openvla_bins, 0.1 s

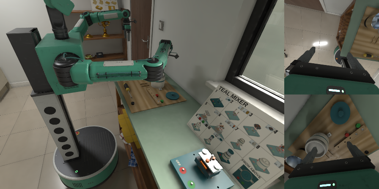R 153 -168 1091, -3 82 56, -20 55 -81, 103. L -147 -548 1376, -3 82 57, 35 54 -77, 110. Base. Camera 647, 3 -82 -57

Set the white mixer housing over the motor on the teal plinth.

125 119 143 127 131 131 251 128 128 128 128 128 128 255 128 128 128
